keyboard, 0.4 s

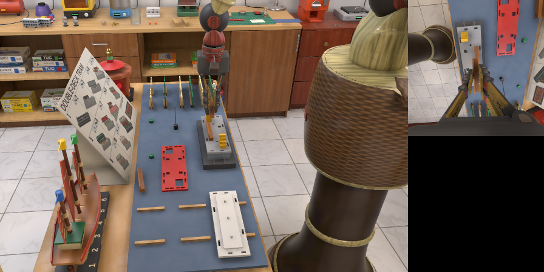R 29 564 1010, -1 100 0, -100 -1 -6, 13. Base. Camera 711, 1 56 83, 100 -1 0

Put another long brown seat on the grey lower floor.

> d26 f34 s19 q2 x13
